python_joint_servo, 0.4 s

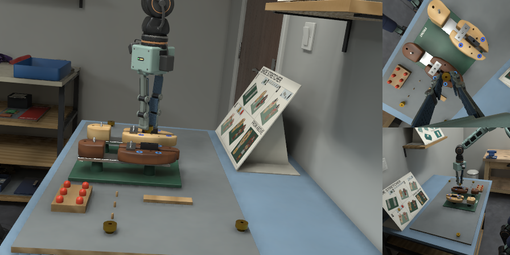R joints 35 42 37 97 -31 51 -128, 544 -76 960, 1 0 -100, 60 80 1, 24. Torso joints 413. Base. Camera 544 -1156 1229, 10 96 -25, 99 -7 10
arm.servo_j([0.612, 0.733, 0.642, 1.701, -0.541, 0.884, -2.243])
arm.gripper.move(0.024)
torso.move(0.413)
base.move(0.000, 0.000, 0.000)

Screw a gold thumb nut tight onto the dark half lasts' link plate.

arm.servo_j([0.770, 0.725, 0.779, 1.817, -0.645, 0.871, -2.762])
arm.gripper.move(0.013)
